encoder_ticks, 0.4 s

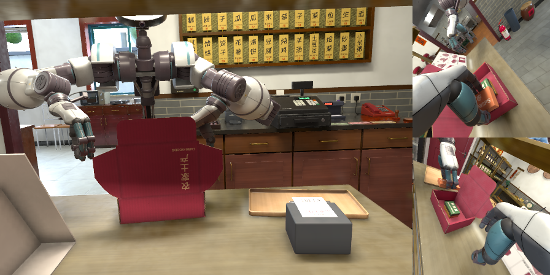R joints 86 66 -71 121 58 -51 31, 672 -207 177, 13 7 -99, 86 50 15, 66, tips 21 15 153, 30 101 155, 6 101 155. L joints 73 40 -46 96 85 -76 -58, 739 131 141, 23 -2 -97, 8 100 0, 53, tips 22 -20 153, 30 -92 154, 6 -94 154. Torso joints 498. Base. Camera 1620 1 386, -96 18 -19, 19 98 -4
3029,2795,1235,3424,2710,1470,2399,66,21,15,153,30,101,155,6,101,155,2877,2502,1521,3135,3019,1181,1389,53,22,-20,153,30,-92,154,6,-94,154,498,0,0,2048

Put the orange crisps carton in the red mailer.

3029,2795,1235,3425,2710,1470,2400,66,21,15,154,30,101,155,6,101,155,2882,2438,1491,3145,2964,1195,1447,38,22,-29,152,30,-86,153,6,-90,153,498,0,0,2048
